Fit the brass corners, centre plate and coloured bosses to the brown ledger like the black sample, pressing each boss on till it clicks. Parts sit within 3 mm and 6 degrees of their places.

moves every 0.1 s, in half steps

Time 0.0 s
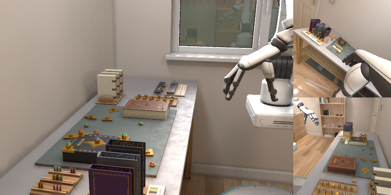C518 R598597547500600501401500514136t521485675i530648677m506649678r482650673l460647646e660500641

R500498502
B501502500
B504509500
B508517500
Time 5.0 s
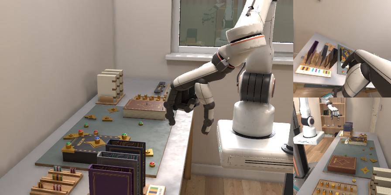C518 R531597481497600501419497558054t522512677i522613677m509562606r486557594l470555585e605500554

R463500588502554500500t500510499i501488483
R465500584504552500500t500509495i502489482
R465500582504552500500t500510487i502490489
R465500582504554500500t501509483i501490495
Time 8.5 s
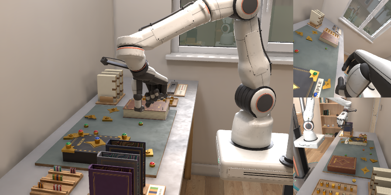C518 R502613550502600504547495588013t524542655i525591657m509562605r486557594l469556584e582515546

R502540502e500540500
R502534500e502540500
R502538500e502540500
R502540502e500540500
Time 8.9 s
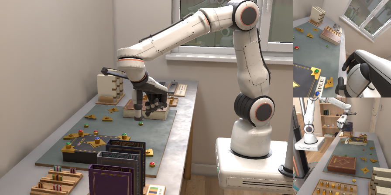C518 R502622550502600504547495588013t524542655i525591657m509562605r486557594l469556584e582524546

R502538502e500540500
R502538502e500542500
R500540502e500542500
R500540502e500542500
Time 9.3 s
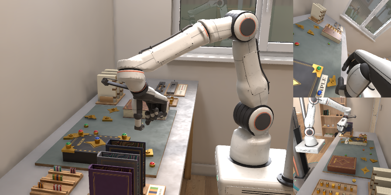C518 R502631550502600504547495588013t524542655i525591657m509562605r486557594l469556584e582533546

R502540500e500542500
R502540500e500540500
R502538502e502540500
R502538502e502540500
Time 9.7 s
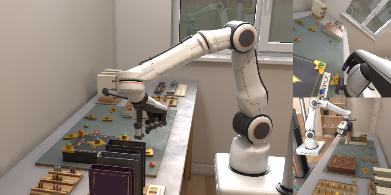C518 R502640550502600504547495588013t524542655i525591657m509562605r486557594l469556584e582542546

R502538502e502540500
R502538500e500540500
R502534500e502540500
R500524502e504538502
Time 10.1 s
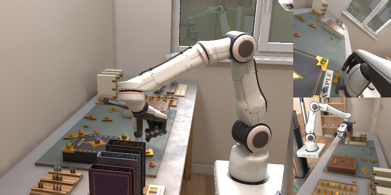C518 R502648550502600504547495588013t524542655i525591657m509562605r486557594l469556584e582551546

R500512502e502524502
hold
hold
hold
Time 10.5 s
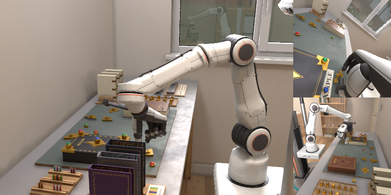C518 R502649550502600504547496588013t524542655i525591657m509562605r486557594l469556584e583554546

hold
hold
R510504504
R518510504500498500500
R518516504
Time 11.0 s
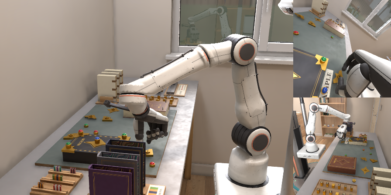C518 R504650551502600504547495588013t524542655i525591657m509562605r486557594l469556584e584553546

R512520502
R506522502
R502522502
R500518502
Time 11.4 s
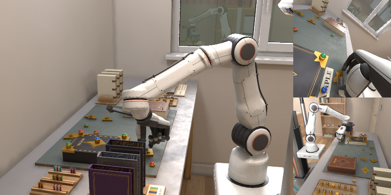C518 R505655551502600504546495589013t524542655i525591657m509562605r486557594l469556584e584553546

R502512500
R502508500
hold
R502502502
hold
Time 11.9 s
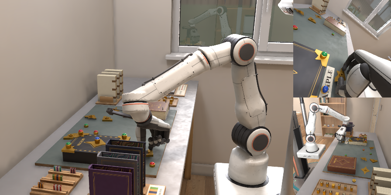C518 R505657551502600504546496589013t524542654i525591656m509562605r486557594l469556584e583554546

hold
R502500502t500507500i500495500
R502498502
hold
Rt500498500i500495500
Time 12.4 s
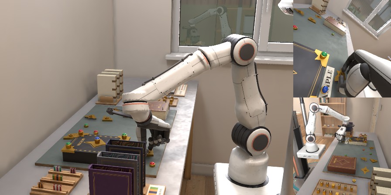C518 R505657551502600504546495589004t524548654i525586656m509562605r486557594l469556584e583554546

Ri501495500
Ri501495500
Ri500495500
Ri500495500
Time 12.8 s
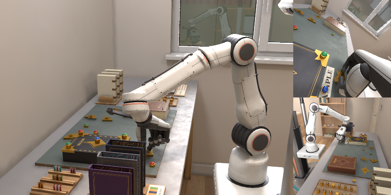C518 R505657551502600504546495589005t524545654i526580657m509562605r486557594l469556584e583554546

Ri500495500
Rt500502500i500499500
Rt501506499i501497498m500500498r500500498l501500499
R500500500m500500497r500501496l501500497
Rt501506498i501496498m500500496
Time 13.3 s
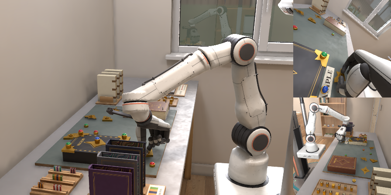C518 R505657551502600504546495589003t524546655i526579657m509562604r486557592l470556583e583554546

R502498502m500500497r500501497l500501497
R502496502m500500497
Rr500500498
hold
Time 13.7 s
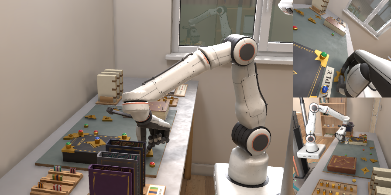C518 R505656551502600504546495589002t525547655i526579657m509562600r486558589l469557580e583553546

Rt500506498i500494497m500500498r500500498l501500499
hold
Rt500508497i501493496m500500497r500501498l500500498
R500496502
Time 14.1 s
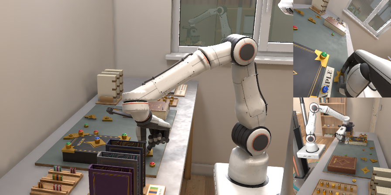C518 R505656551502600504546495589002t524547655i526579657m509562598r486558587l470557579e583553546

R500492502t501509497i502491496m500501498r499501497l500501498
R502484502500498500500i502491495m500501497r499501497l501501497
R504472506500496500500t501507497i502493496m500500496r500501496l501501497
R504462512500492500500i501493496m500500496r500501496l501501497
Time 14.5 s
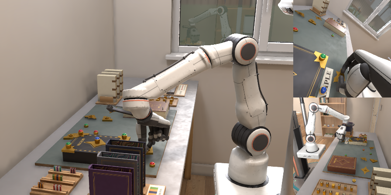C518 R505653551502600504545495589002t524547655i526579657m509563594r486559584l469558576e585553547

R506458530500488502500m500501496l500501497
R510458548500486500500t501508496i501492496r499501497
R515458570500480500500t501510496i502491496r500502498
R517464586500476500500t501511495i502490495
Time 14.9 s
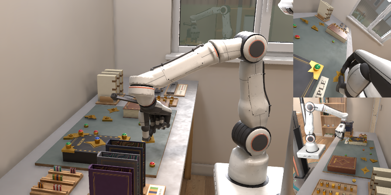C518 R507644561502600504534496594003t524547655i526579657m509564590r486560580l469559573e595551551

R521468602502472500500t501512495i502489494m500500499r500501499
R521472614502468502500t501514494i502487493
R523478620502466502500t501515493i502486492
R525482624504464502500t502515493
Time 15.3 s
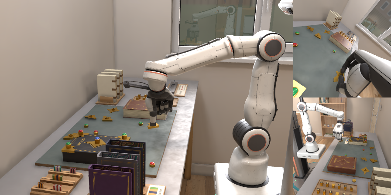C518 R511638585501600502511498599003t524547655i526579658m509564589r486561580l469559573e613551553

R525484624506462502500
R525486622506462502500
R523490618504464502500
R523492616504466502500
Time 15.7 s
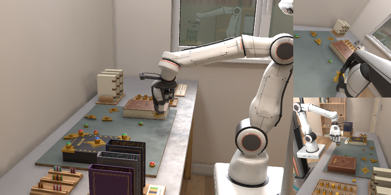C518 R516636611500600502482498598003t524547655i526579657m509564589r486561580l469559573e624553547

R521492616506466502500
R521494614506464504500
R521496610506468504500
R519496600506472504500
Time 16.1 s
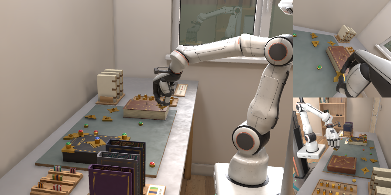C518 R521635636499600502456498590003t524547655i526579657m509564589r486561580l469559573e618553541

R517496592504474502500
R519496592504476502500
R517500596504476502500
R517502598504476502500
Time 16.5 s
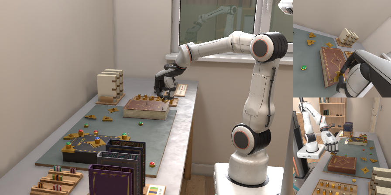C518 R525635656498600502439497579003t524547655i526579657m509564589r486561580l469559573e608551548

R519504604504474502500
R519508604502476502500
R517516588502480502500
R511520562502486502500
